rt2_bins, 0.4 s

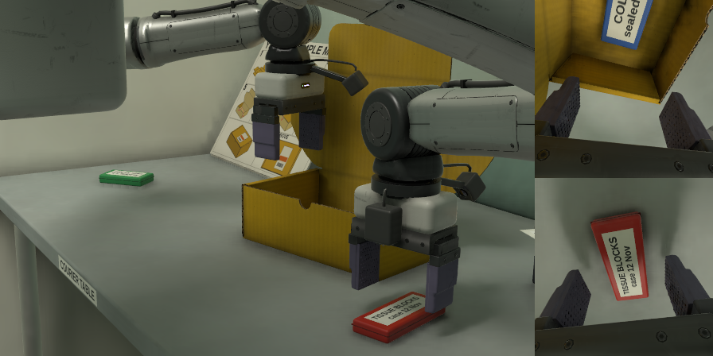R 417 -82 41, 0 0 -100, 21 -98 0, 81. L 506 239 131, 0 0 -100, -97 -25 0, 86. Base. Camera -137 -636 336, 55 80 -23, 82 -57 0

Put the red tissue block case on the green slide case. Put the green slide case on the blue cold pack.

0 128 128 128 128 128 128 36 106 203 121 127 127 146 21 128 128 128
